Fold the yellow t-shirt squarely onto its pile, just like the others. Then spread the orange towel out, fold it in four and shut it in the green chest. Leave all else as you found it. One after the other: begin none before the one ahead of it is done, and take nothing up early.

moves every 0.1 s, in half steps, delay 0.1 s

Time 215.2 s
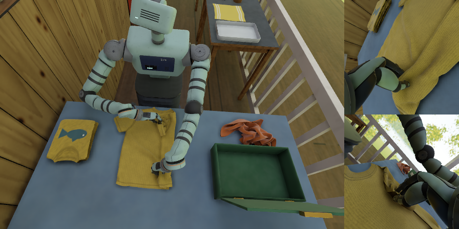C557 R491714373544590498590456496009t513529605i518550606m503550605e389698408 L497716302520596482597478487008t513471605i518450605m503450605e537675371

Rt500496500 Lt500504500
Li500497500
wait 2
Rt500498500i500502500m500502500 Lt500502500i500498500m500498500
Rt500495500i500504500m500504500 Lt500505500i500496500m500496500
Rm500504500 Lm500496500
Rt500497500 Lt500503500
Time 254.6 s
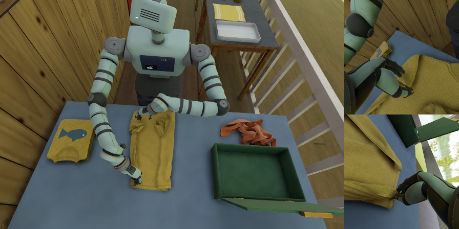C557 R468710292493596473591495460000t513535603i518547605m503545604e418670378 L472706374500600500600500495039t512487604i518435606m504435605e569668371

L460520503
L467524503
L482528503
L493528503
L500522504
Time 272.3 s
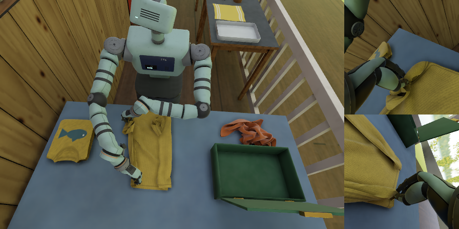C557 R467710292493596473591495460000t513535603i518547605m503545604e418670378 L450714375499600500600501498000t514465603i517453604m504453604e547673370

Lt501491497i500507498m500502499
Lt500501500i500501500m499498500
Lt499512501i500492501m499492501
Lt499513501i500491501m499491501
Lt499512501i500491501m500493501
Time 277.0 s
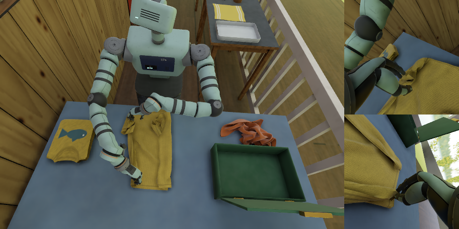C557 R468710292493596473591495460000t513535603i518547605m503545604e418670378 L462702371496600500600504498027t513480604i518440605m503439605e559667369

L457512489500494496500t500502500i500500501m500502500
L466512490499494497500t500497500i500503500
L475510494498494499500t500502501i500500501
L483506496498496499500t500496500i500504499m500501500
L491502499t500502500i500499500
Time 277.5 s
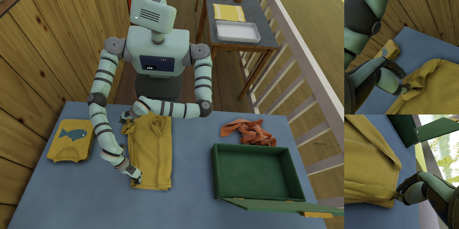C557 R467710292493596473591495460000t513535603i518547605m503545604e418670378 L451706368500600500600500502022t513477604i518443605m503442605e547668369

hold
hold
hold
L506498502
L511498502500502500500
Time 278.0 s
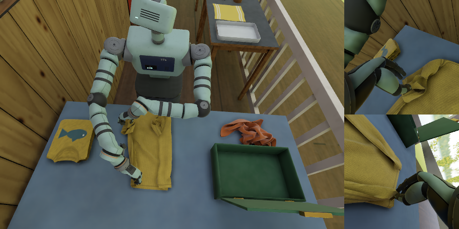C557 R467710292493596473591495460000t513535603i518547605m503545604e418670378 L449707367500600500600500503023t513479604i518443605m503443605e545668369

L516500501500504500500
L521504501502504501500
L522508502502504501500
L522512502500504500500
L517518504500504500500
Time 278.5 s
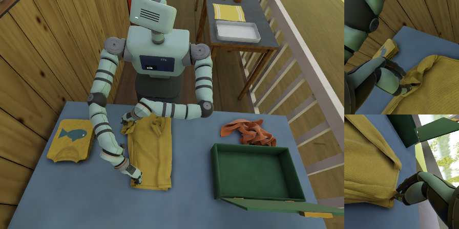C557 R467710292493596473591495460000t513535603i518547605m503545604e418671378 L454708367500600500600500500023t513479604i518443605m503443605e550669369

L509524504
L505522503
L503518502
L503514502
L501508503
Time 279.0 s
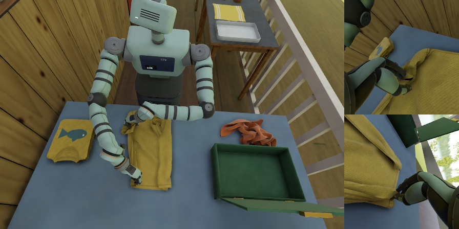C557 R467710292493596473591495460000t513535603i518547605m503545604e418670378 L456715367500600501600500499023t513479604i518443605m503443605e552673370

L501502503
hold
hold
Lt500498500i500503500m500502500
Lt500499500i500502500m500501500
Lt501493499i500505499m500502500
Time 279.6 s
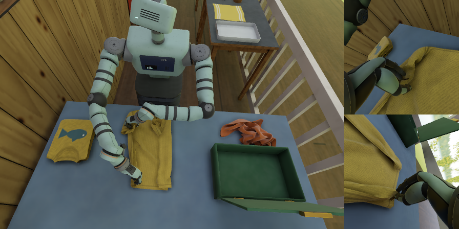C557 R467710292493596473591495460000t513535603i518547605m503545604e418670378 L456716368500600501600500499022t513478604i518444605m503443605e552674371

Lt500497500i500502500m500503500
Lt500495499i500504499m500502500
Lt499501500i500500501
Lt500498500i500502500m500501500
Lt501491498i500506498m500503499
Lt502484495i499511496m500506498
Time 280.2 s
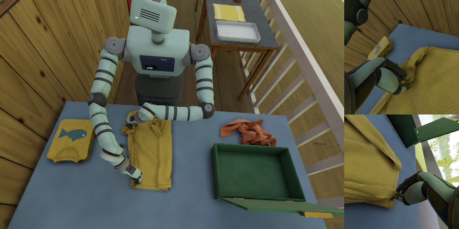C557 R467710292493596473591495460000t513535603i518547605m503545604e418671378 L456716368500600500600500499015t513474604i518447605m503446605e552674371

Lt501487496
Lm500504499
Lt501491497i500507498m500503500
Lt501490496
Li500509497m500503499
Lt501489496
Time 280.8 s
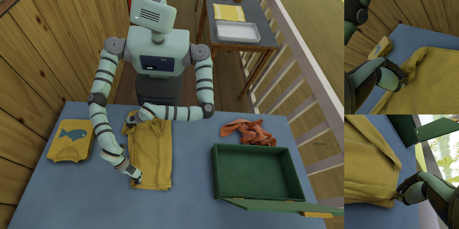C557 R467710292493596473591495460000t513535603i518547605m503545604e418670378 L456716368500600500600500499000t514465602i517453604m503453603e552674371

Li500510496m500503499
hold
hold
Lt501489495i499511496m500503499
hold
Li498511496
Lt501488495
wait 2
L505488503499500502500
L509478504498500503500i499511495
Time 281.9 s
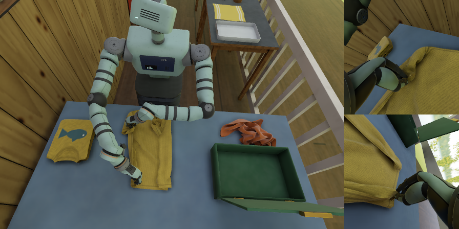C557 R467710292493596473591495460000t513535603i518547605m503545604e418670378 L456716368500600500600500499000t513464602i518453605m503455603e552674371

L509474504500500504500
L508474505
L508476505501500503500
L508476505
L509474504500500504500
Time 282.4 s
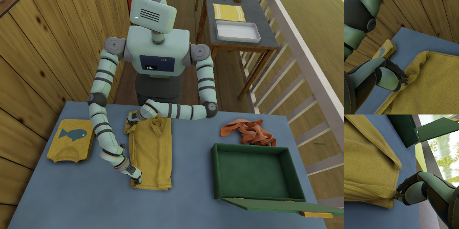C557 R467710292493596473591495460000t513535603i518547605m503545604e418670378 L459710368496600500600504499000t513464602i517453605m503455603e556672370

L509476504
L507486504
L502494504500502500500
hold
hold
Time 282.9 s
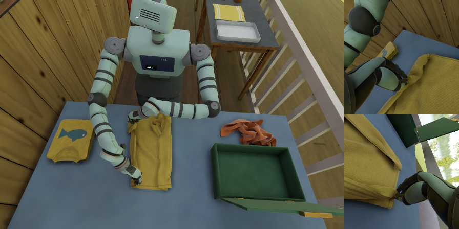C557 R468710292493596473591495460000t513535603i518547605m503545604e418671378 L460706369495600500600505498000t513464602i517453605m503455603e558670370

hold
R502496504 L505494503499500502500
R504496505499498502500 L512490503501500503500
R507498504 L521488504501500506500
R508498505499498502500 L527486506500502507500
R511498505498498503500 L534484506500504507500
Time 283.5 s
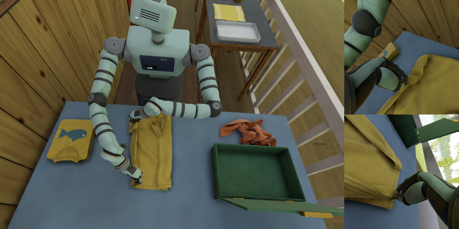C557 R468711292493596473592495461000t513535603i518547605m503545604e418670378 L462705369492600500600508498000t513464602i517453605m503455603e561670370

R511500505498498503500 L539486506500504507500
R511502505498496503500 L542492508501504510500
R511502505 L542498508501506510500
R513500506501496503500 L543502506501506510500
R510502506500496504500 L542506505501506510500
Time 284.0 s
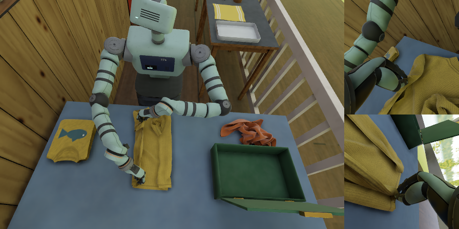C557 R471712293491595471593497463000t513535603i518547605m503545604e420671377 L473703370484599501598516494000t513464602i517453605m503455603e574673375

R508502505500498504500 L536506507502506508500
R508500505501498503500 L529508507501506506500
R507500504501498503500 L521506504501504506500
L515504503501502503500
hold
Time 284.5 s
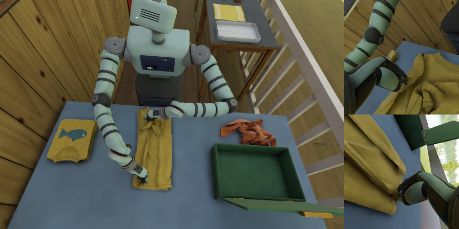C557 R474713293489595471594501465000t513535603i518547605m503545604e423670377 L482705371476597502597524489000t513464602i517453605m503455603e585676381

hold
L499498502
hold
hold
R504498505500498500500 L509504504501504503500
R507500507 L517510506501506506500
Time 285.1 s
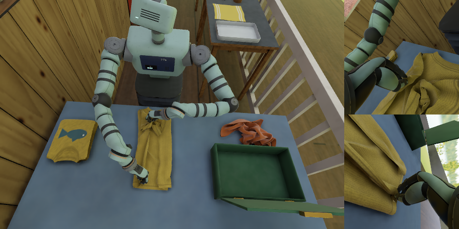C557 R474713293489595471594501466000t513535603i518547605m503545604e424670377 L483706371476597503596524488000t513464602i517453605m503455603e586677382

R510502506499498502500 L519514507501506506500
R510504506 L516516508
R510506506 L513520506499502502500
R508508505 L508520505
R505504503t500502499i499497499m500501500 L504512505t501492497i500508497m501501500
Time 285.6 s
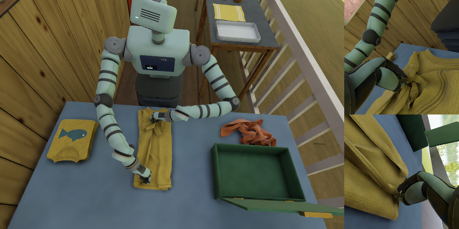C557 R477715294488595471594502467000t513535603i518547605m503545604e425671377 L488711372472596504595528485000t513464602i517453605m503455603e590681386

Rt500497501i499500500m500503501 Lt500501500i500502499m501497501
R500496504t499494501i499503500m500504500 Lt500506502i501497501m500495502
Rt499493501m500504500 Lt500507502i500496501m500495502
Rm500502500 Lt500507502m500496501
Rt500495501i500503501m500503501 Lt500506501i500496500m500496500
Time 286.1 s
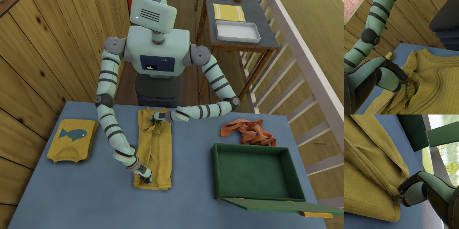C557 R477716294488595471594502467007t512530604i517550605m503549605e426671377 L488712373472596504595528485006t513469604i518451605m504451605e591682387

Rt500495500i500505500m500505500 Lt500506500i500495500m500495500
Rm500504500 Lt500504500
Lm500498500
Rt500498500i500502500m500502500 Lt500502500i500498500m500498500
Rt500495500i500505500m500505500 Lt500505500i500496500m500496500
hold
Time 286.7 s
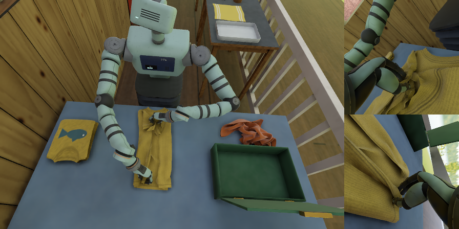C557 R477716294488595471594502467018t512524604i517555605m503554605e426671377 L488712373472596504595528485017t513476604i517445605m504445605e591682387

Li500497500m500497500
hold
hold
Rt501498500i500501500m500502500 Lt500502500i500498500m500498500
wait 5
R498488506501500498500i500501500 L499488502501498498500
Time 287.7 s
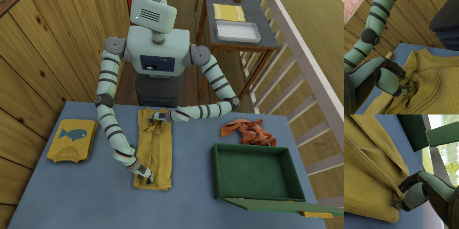C557 R477716294488595471594502467030t513518604i517560605m503561605e426671377 L488712373472596504595528485029t512482604i518440605m503440605e591682387

R497476508500502496500t500499500m500501500 L501478503499496497500t500501500i500499500m500499500
R494466510499506494500 L503468502498492496500
R490460515500508493500t500498500i500502500m500502500 L508460503499488494500t500502500i500498500m500498500
R484454521500514488500 L517456499501484491500
R479454525501518487500t500498500 L525458495500480488500i500498500
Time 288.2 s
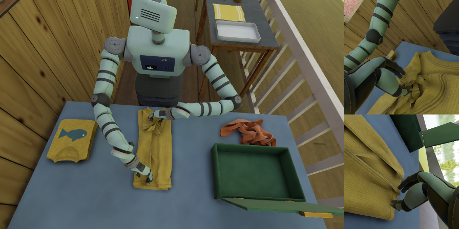C557 R476710295491595472593498463031t513517604i517561605m503562605e421671377 L489706372475597502596525490031t512483604i518439605m503439605e592676386

R473460528503520488500 L534464488499478490500i500499500m500499500
R470466528505522489500i500501500m500501500 L540468485501480491500t501502500i500499500m500499500
R468474527505522489500 L542476482501482491500
R468480524506522490500t500499500 L544482480501482491500i500499500m500499500
R470486521505520492500 L540488483501484491500t500501500
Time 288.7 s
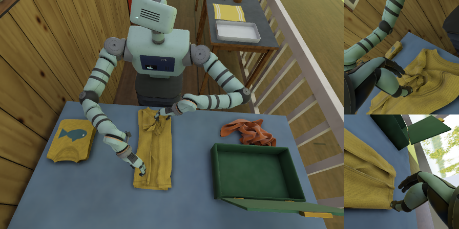C557 R470701302496597475584490447035t513516604i517563605m503563605e406671381 L498698369483599499598517508034t513484604i518437606m503437605e599664388

R474490519504516493500 L534492484500488493500
R479494515503512495500 L525494487500492496500
R486496510502510497500 L519496493499494497500
R492496505 L509498497499496497500
R498496503
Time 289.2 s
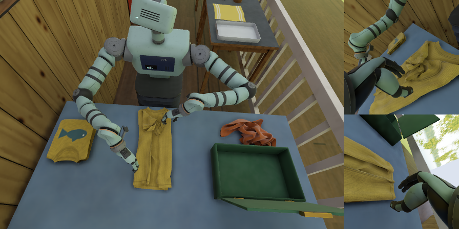C557 R463699306499598479573486433036t513515604i517563605m503563605e398671385 L508696364490599498597511520036t513485604i518436606m503436605e605659392

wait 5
L498498503
hold
hold
hold
Ri500501500m501501500 L502496494500496500500
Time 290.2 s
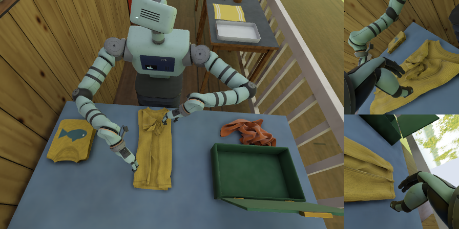C557 R463699307499598479573487433036t513515604i517563605m503563605e398671385 L508696364490600498597510521036t513485604i518436606m503436605e604659392

R499496502501502498500t500499500 L504496486500492500500t500501500i500499500m500499500
R500498500 L505496477501486498500
R503498499503504499500 L505496470501482498500m500498500
R502496497503506499500 L505496458499478497500t500501500i500499500m500499500
R502496497503506499500t500499500i500501500m500501500 L507498452500476496500t500501500i500499500m500499500
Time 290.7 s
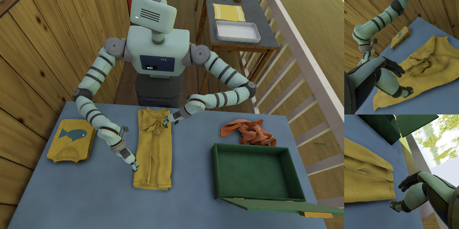C557 R463699306499598481572487432037t513514604i517564605m504564605e399671384 L509696359491600498595509530038t513486604i518435606m503435605e604658391

R502496497504508498500 L505498448500474496500
R503496495504508498500 L504496446499474497500t500501500i500499500m500499500
R504498493503510499500 L502496444501474498500t500501500
R506498494503510499500t500499500i500501500 L501496443501472498500i500499500m500499500
R506496494504510498500 L497498441500472496500t500501500
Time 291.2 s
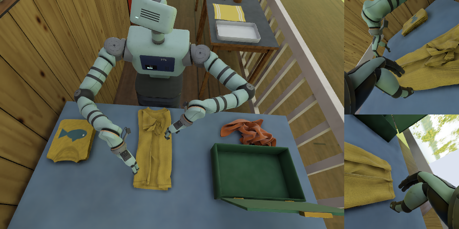C557 R464699304499599484566489426039t512514604i518565605m504565605e401670383 L511696344495600498585506552040t513487604i518434605m503434605e600658387

R504496493504512498500t500499500m500501500 L496496440500474496500t500501500i500499500
R504498493503512499500 L495498437501474498500
R504498493503514499500t500499500i500501500 L495500437501474498500t500501500i500499500m500499500
R505498492504516498500 L491500437499474497500
R506498490504516498500t500498500i500501500m500501500 L489502436499472497500t500501500
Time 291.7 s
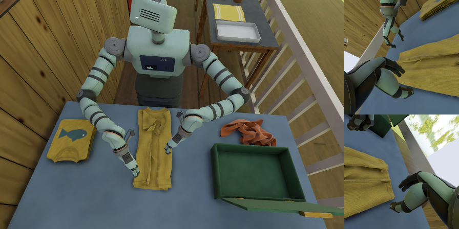C557 R466699302499599488557491418041t512513604i518566605m504566605e405669381 L510696326498600499569502572042t513488604i518433605m503433605e591658380

R506502490504516498500 L486506434501474498500
R508504488504516498500i500501500 L486508434500476500500
R506504487506518499500 L486510434498476499500
R508506488506518499500 L484512435498478499500
R507512485506518499500 L485520438498480499500
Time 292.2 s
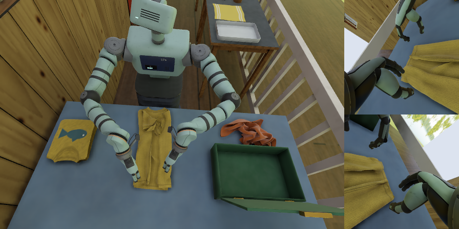C557 R468700298499600493543494410043t512511604i518567605m504567605e411668379 L507699307499600500550500587043t513489604i518433605m503433605e578659373

R508518484506518499500 L487526442498484499500
R507526485506516499500 L493530452498488499500
R506530487506512499500 L494532465497492501500
R504524491503508499500 L495526478497494501500
R502516497502506501500 L497518486
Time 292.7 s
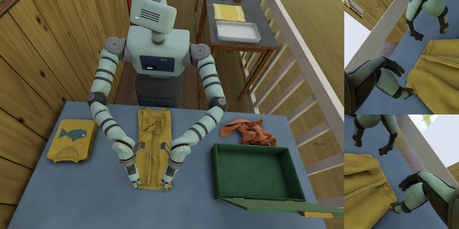C557 R470707293500600499529499404043t512511604i518567605m504567605e420668377 L504707292500600501537499593043t513489604i518433605m503433605e563662369

R500506500 L499508494
hold
hold
hold
R501506503 L499506502
R502514501 L498514499
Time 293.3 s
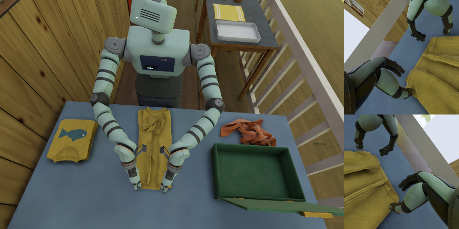C557 R470710292500600500526500403043t512511604i518567605m504567605e422668377 L504710290500600500536500593043t513489604i518433605m503433605e560663369

R500518500 L498518499
R500518500 L498516499
R500516500 L498516499
R500514500 L498514499
R501508503 L500508500
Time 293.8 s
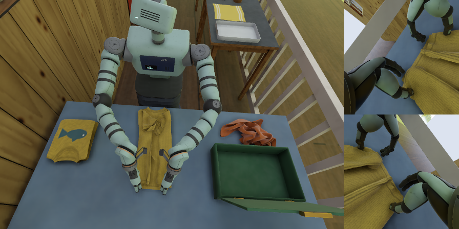C557 R470715291500600500526500404043t512511604i518567605m504567605e424670377 L503715288500600500536500593043t513489604i518433605m503433605e558666369

hold
hold
hold
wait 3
L501494506
hold
